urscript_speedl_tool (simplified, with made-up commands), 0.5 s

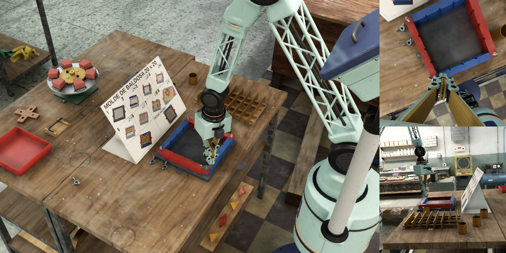R 80 1315 1223, -2 100 0, 89 2 45, 0. Base. Camera 1403, 0 68 73, 100 0 0

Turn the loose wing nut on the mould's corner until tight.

speedl(in_tool([-0.053, -0.084, -0.001, 0.00, 0.00, -0.57]), a=5)
rq_move(255)
set_base([0.000, 0.000, 0.000])
